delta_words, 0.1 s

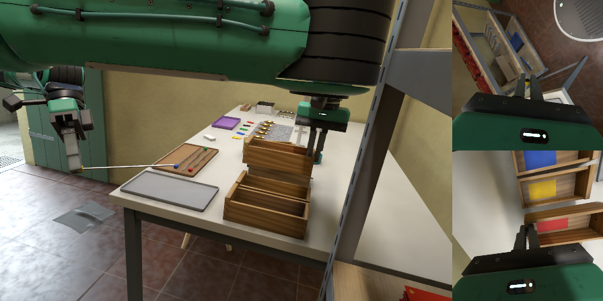R 232 238 637, -1 100 -1, -95 0 30, 6. L -274 257 513, 35 75 -56, -24 65 73, 11. Camera 358, 3 36 93, 100 -9 0

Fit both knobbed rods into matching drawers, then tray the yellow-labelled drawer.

R right 1 down 18 near 1 tipaway 0 close 6 L right 0 tipaway 0 close 10
